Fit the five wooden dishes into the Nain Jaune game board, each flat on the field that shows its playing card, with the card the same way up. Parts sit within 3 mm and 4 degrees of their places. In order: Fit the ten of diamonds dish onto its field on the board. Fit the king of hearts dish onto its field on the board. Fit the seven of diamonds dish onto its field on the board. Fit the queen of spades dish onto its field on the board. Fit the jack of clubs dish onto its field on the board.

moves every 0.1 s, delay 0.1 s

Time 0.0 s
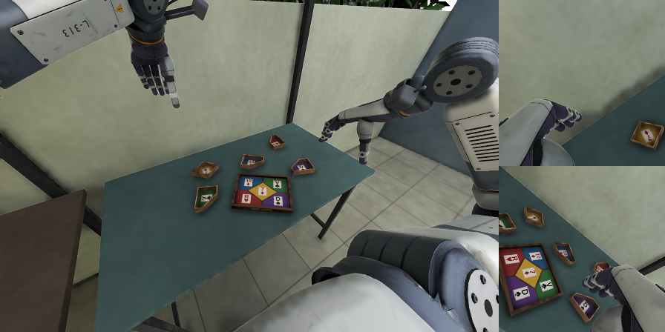C542 R562565339500600500446500584096t515488623i521606624m504606625r487607622l472604602e626574287 L449540362500600500554500416096t515512623i521394624m504394625r487393622l472396602e423517272

hold
B500496504
B500486513
B499472527
B498458539
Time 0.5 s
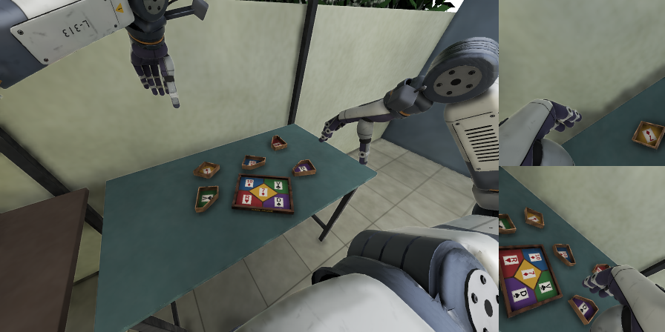C542 R562565339500600500446500584096t515488623i521606624m504606625r487607622l472604602e626574286 L449540362500600500554500416096t515512623i521394624m504394625r487393622l472396602e423517272

B497447550
B495440556
B492437560
B489439559
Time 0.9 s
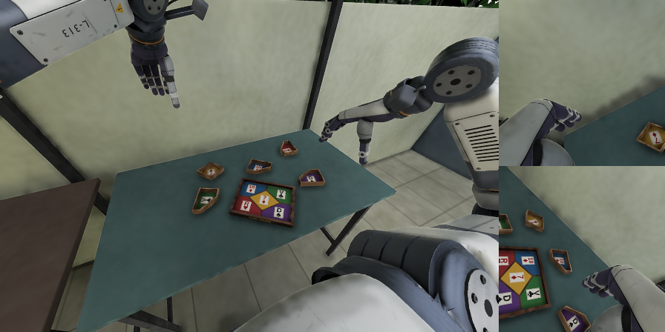C542 R562565339500600500446500584096t515488623i521606624m504606625r487607622l472604602e624574284 L449540362500600500554500416096t515512623i521394624m504394625r487393622l472396602e421517272

B488444555
B488453547
B489464536
B492477523
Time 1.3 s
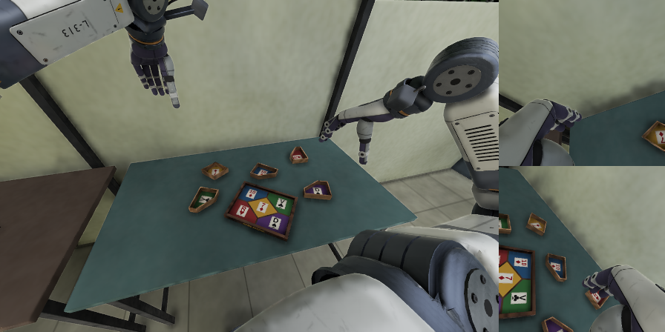C542 R562565339500600500446500584096t515488623i521606624m504606625r487607622l472604602e625574287 L448540362500600500554500416096t515512623i521394624m504394625r487393622l472396602e422517271

B496491510
hold
hold
hold
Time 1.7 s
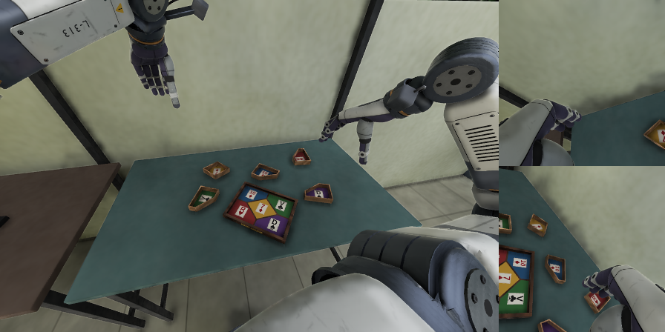C542 R562565339500600500446500584096t515488623i521606624m504606625r487607622l472604602e626574288 L449540362500600500554500416096t515512623i521394624m504394625r487393622l472396602e423517272

hold
hold
hold
hold
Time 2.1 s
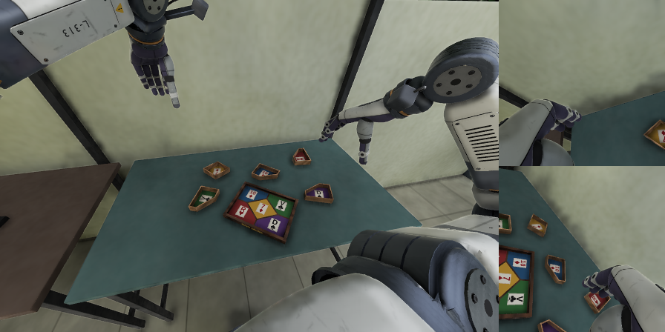C542 R562565339500600500446500584096t515488623i521606624m504606625r487607622l472604602e625574287 L449540362500600500554500416096t515512623i521394624m504394625r487393622l472396602e422517271

hold
hold
hold
hold
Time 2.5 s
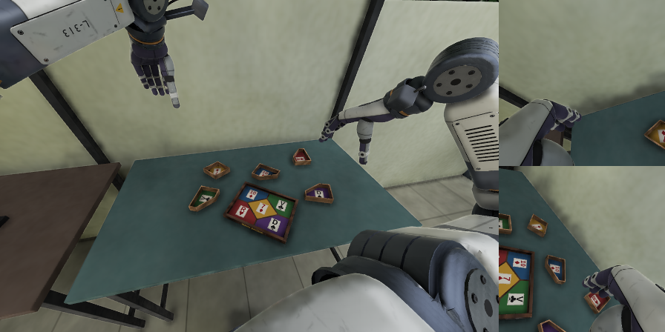C542 R562565339500600500446500584096t515488623i521606624m504606625r487607622l472604602e626574287 L449540362500600500554500416096t515512623i521394624m504394625r487393622l472396602e423517271

Ri501500500r500492501l500499501
Ri502500500m501500500r500462496l502480507
Rm502500500r502437471l505448498
Ri502500500m502500500r502446450l507437471
Rr502473451l505458452
